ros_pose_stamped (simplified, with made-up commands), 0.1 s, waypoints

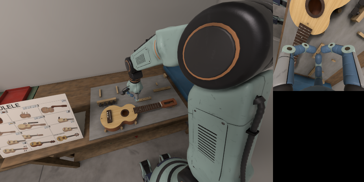R 424 102 144, 0 2 -100, 100 0 0, 14, tips 0 -15 133, 13 7 133, -13 8 133. Base. Camera 47 190 667, 62 -16 -77, -26 -97 0
pose: {position: {x: 0.4237, y: 0.1019, z: 0.1438}, orientation: {x: -0.707, y: -0.707, z: -0.006, w: 0.007}}
gripper: {position: 0.0141}
thumb: {thumb_x: 0.0000, thumb_y: -0.0148, thumb_z: 0.1328}
index: {index_x: 0.0133, index_y: 0.0072, index_z: 0.1330}
middle: {middle_x: -0.0132, middle_y: 0.0076, middle_z: 0.1326}
base: {forward: 0.0000, left: 0.0000, turn_left: 0.000}

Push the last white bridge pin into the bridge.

pose: {position: {x: 0.4430, y: 0.0459, z: 0.1428}, orientation: {x: -0.704, y: -0.710, z: -0.004, w: -0.001}}
gripper: {position: 0.0144}
thumb: {thumb_x: 0.0000, thumb_y: -0.0149, thumb_z: 0.1328}
index: {index_x: 0.0133, index_y: 0.0072, index_z: 0.1329}
middle: {middle_x: -0.0135, middle_y: 0.0077, middle_z: 0.1328}
base: {forward: 0.0000, left: -0.0004, turn_left: 0.001}
